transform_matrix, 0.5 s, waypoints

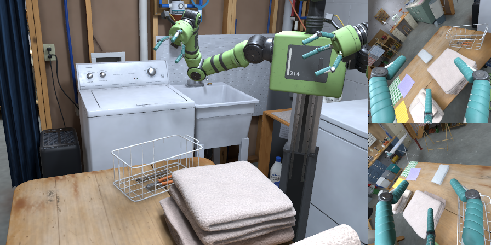R 379 -465 602, 89 -1 -46, 1 -100 4, 92. L 418 24 620, 33 -83 -45, -94 -32 -11, 102. Camera 1559 140 789, -86 -39 -33, -42 91 2
right matrix: 0.457 0.014 0.889 0.379 0.044 -0.999 -0.007 -0.465 0.888 0.042 -0.457 0.602; gripper: 0.092
left matrix: 0.053 -0.943 0.329 0.418 -0.459 -0.316 -0.830 0.024 0.887 -0.107 -0.450 0.620; gripper: 0.102

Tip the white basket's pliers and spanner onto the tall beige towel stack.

right matrix: 0.600 -0.254 0.758 0.392 -0.206 -0.965 -0.161 -0.506 0.773 -0.060 -0.632 0.443; gripper: 0.084
